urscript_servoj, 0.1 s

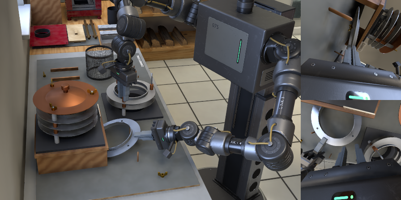R joints 114 13 -115 95 -69 22 -10, 541 -117 186, 0 0 -100, 1 -100 0, 24. L joints 56 35 -93 109 10 -24 -21, 555 3 75, 58 -76 -28, 29 -12 95, 2. Torso joints 722. Base. Camera 1291 1017 1019, -52 -67 -53, -80 60 3
servoj([1.9984, 0.2238, -2.0018, 1.6539, -1.2091, 0.3842, -0.1694]) # right
rq_move(198) # right
servoj([0.9725, 0.6066, -1.6242, 1.8994, 0.1663, -0.4138, -0.3676]) # left
rq_move(251) # left
set_torso([0.722])
set_base([0.000, 0.000, 0.0000])

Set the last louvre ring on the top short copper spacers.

servoj([1.9990, 0.2236, -2.0011, 1.6560, -1.2094, 0.3833, -0.1673]) # right
servoj([0.9557, 0.6451, -1.6248, 1.9662, 0.1780, -0.4288, -0.3866]) # left
rq_move(255) # left
set_base([0.000, 0.000, 0.0003])
